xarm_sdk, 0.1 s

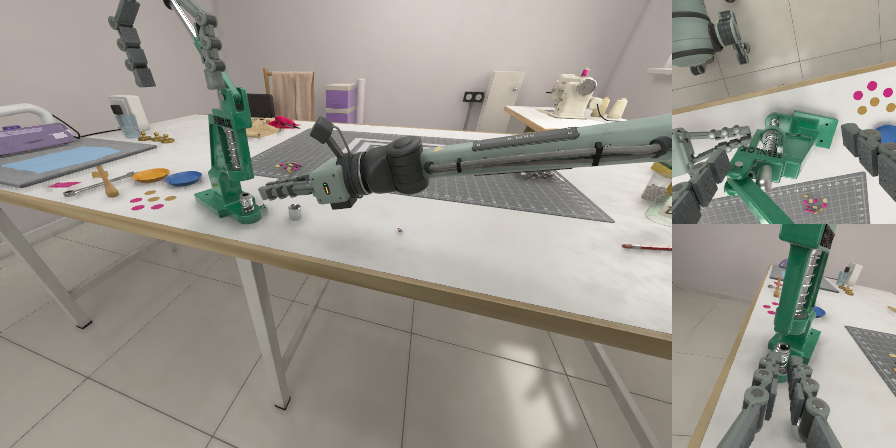R 521 270 77, 9 95 -31, 100 -9 0, 10. L 480 373 241, 0 0 -100, 0 100 0, 116. Camera 153 28 270, 80 26 -53, 31 -95 0
right.set_servo_cartesian([520.8, 270.0, 76.7, 179.3, -71.7, 85.6])
right.set_gripper_position(75)
left.set_servo_cartesian([479.7, 373.5, 241.3, 180.0, 0.1, -179.9])
left.set_gripper_position(850)

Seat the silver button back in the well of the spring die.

right.set_servo_cartesian([521.8, 276.7, 76.8, 180.0, -72.2, 85.0])
right.set_gripper_position(56)
left.set_servo_cartesian([479.7, 373.5, 241.2, 180.0, 0.1, -179.9])
